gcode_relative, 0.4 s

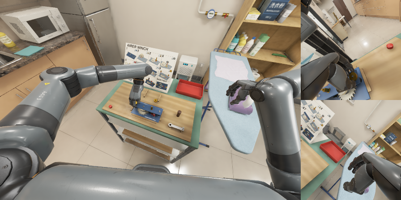R 461 -367 233, 0 1 -100, 99 -17 0, 38, tips 17 19 124, 26 74 125, 6 74 125, -13 40 67. L 510 136 75, 0 0 -100, 99 -16 0, 21, tips 12 -26 124, 25 -66 125, 6 -62 124, -14 -43 56. Camera 125 5 614, 61 5 -79, 8 -100 0

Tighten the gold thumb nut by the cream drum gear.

T1 G91 G1 X-0.2 Y-0.3 Z0.0 A0.0 B0.0 C-0.1 S38.3
T2 G91 G1 X0.6 Y-0.1 Z3.9 A-0.5 B-0.1 C20.9 S30.0
T2 M100 (thumb) 2.7 4.7 0.3
T2 M100 (index) 0.2 -3.6 0.1
T2 M100 (middle) 0.0 -5.7 0.0
T2 M100 (ring) -0.2 1.1 5.0
